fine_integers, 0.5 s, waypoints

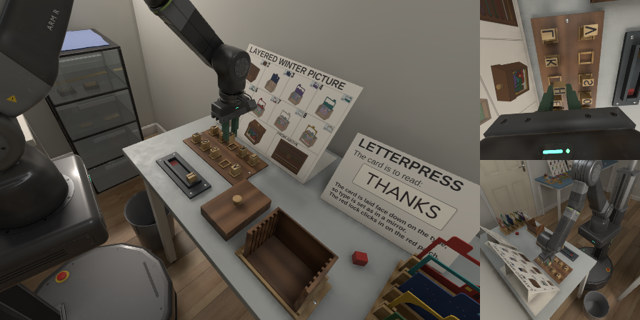R 575 5 844, 1 -1 -100, -99 -13 -1, 23. Base. Camera 225 -503 1286, 46 59 -66, 82 -57 6
57519,459,84409,-23595,20734,-137,2279,0,0,0

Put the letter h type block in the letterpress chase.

46502,-2919,85274,-23582,20731,-3,79,6,-5,1
